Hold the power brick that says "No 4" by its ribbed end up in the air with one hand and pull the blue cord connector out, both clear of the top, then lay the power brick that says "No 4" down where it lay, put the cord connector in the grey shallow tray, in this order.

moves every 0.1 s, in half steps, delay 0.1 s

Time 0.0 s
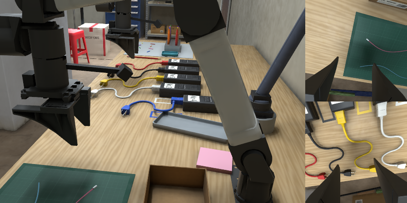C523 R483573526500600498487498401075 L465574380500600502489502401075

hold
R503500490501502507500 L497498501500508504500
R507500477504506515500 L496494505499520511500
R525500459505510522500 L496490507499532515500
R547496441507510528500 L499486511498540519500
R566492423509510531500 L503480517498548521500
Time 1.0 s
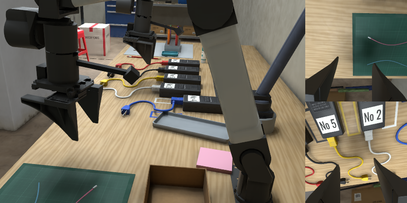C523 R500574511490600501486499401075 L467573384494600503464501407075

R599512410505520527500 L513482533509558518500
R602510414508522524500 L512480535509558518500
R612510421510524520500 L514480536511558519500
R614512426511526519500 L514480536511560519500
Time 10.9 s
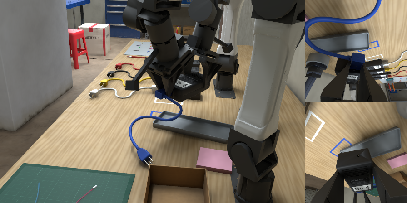C523 R530572453477596481576505436060 L508570432528584546429486569023

R595492656562534459500 L417524386445450526500
R600492656563524457500 L418524389448460530500
R605492658565508454500 L418524395449476535500
R611490661567496450500 L419524401452488539500
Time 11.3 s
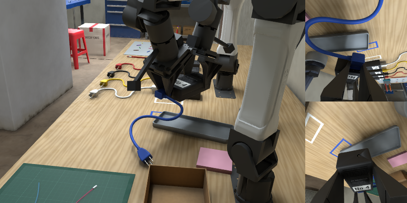C523 R530572453477596481573504432060 L507570432527584547426488566023

R616490663567486448500 L419522407455500542500
R620488665569476445500 L420522412458510546500
R623488667568470442500 L420522417458514549500
R621488666569482445500 L419522411456502545500
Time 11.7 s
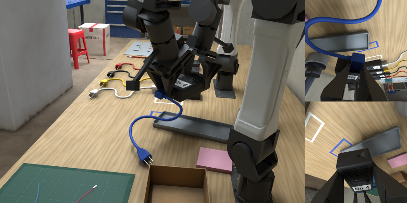C523 R530572453477596482576505435060 L507570432528584546429486569023

R618488664568496447500 L416524403453488542500
R615488665567506448500 L415524396450476538500
R611488665568518453500 L414524389448464535500
R608490666567528455500 L413524382445454531500
R604490666566536456500 L413526377441446529500
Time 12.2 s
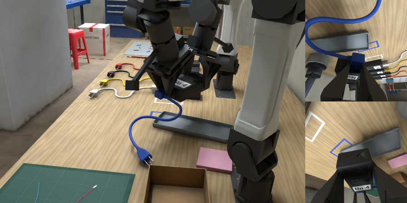C523 R530572453477596482576505435060 L507571431528584546429486569023

R603490668568534457500 L414526376441448529500
hold
hold
R609490669569516454500 L415524383445468535500
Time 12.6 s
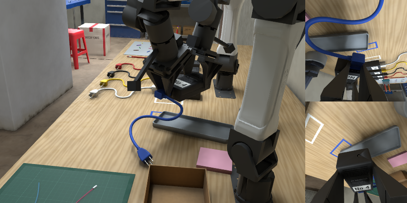C523 R530572453477596482573504432060 L507571431527584547425488565023

R614488672571506450500 L415524387446480538500
R621488672571496446500 L414524394449490542500
R624486674572484444500 L416522399451500545500
R628486676574476440500 L415522405454510549500
R631486678575470438500 L415522410456514550500
R630486677574482440500 L413522404453502546500
